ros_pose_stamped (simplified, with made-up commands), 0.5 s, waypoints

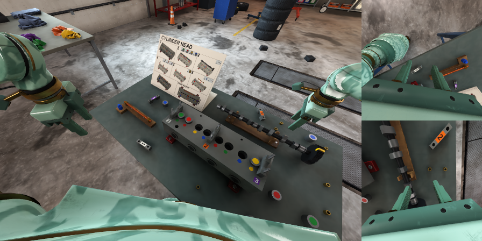R 497 -417 118, -1 1 -100, 86 -50 -1, 56. L 303 345 217, 0 -1 -100, 94 34 0, 51. Base. Camera 133 11 530, 59 9 -80, 15 -99 0
right_pose: {position: {x: 0.4969, y: -0.4172, z: 0.1178}, orientation: {x: -0.867, y: -0.498, z: 0.001, w: 0.005}}
right_gripper: {position: 0.0565}
left_pose: {position: {x: 0.3031, y: 0.3446, z: 0.2165}, orientation: {x: 0.576, y: 0.818, z: -0.001, w: 0.004}}
left_gripper: {position: 0.0505}
base: {forward: 0.0000, left: 0.0000, turn_left: 0.000}

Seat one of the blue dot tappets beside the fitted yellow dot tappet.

right_pose: {position: {x: 0.5052, y: -0.5562, z: 0.0687}, orientation: {x: -0.868, y: -0.497, z: 0.000, w: 0.003}}
left_pose: {position: {x: 0.3032, y: 0.3446, z: 0.2164}, orientation: {x: 0.576, y: 0.818, z: -0.001, w: 0.003}}
